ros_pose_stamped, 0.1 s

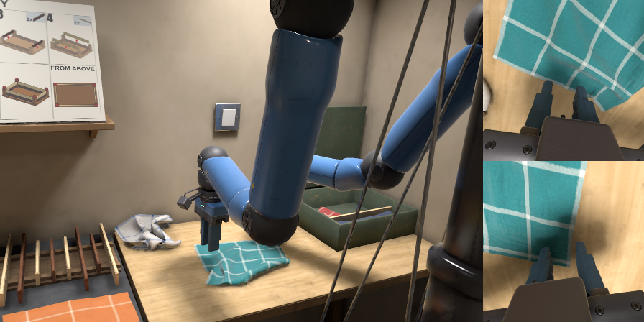R 530 -21 31, -1 0 -100, 99 13 -1, 32. L 469 188 60, 0 1 -100, -99 -12 0, 29. Base. Camera -424 577 549, 85 -45 -26, -45 -89 5
right_pose: {position: {x: 0.5299, y: -0.0208, z: 0.0305}, orientation: {x: -0.661, y: -0.751, z: 0.001, w: 0.003}}
right_gripper: {position: 0.0321}
left_pose: {position: {x: 0.4689, y: 0.1881, z: 0.0600}, orientation: {x: -0.747, y: 0.664, z: 0.003, w: 0.002}}
left_gripper: {position: 0.0293}
base: {forward: 0.0000, left: 0.0000, turn_left: 0.000}

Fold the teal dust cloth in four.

right_pose: {position: {x: 0.5307, y: -0.0208, z: 0.0339}, orientation: {x: -0.707, y: -0.707, z: 0.001, w: 0.003}}
left_pose: {position: {x: 0.5077, y: 0.1827, z: 0.0579}, orientation: {x: -0.704, y: 0.711, z: 0.003, w: 0.002}}
left_gripper: {position: 0.0318}
base: {forward: 0.0001, left: 0.0001, turn_left: 0.000}
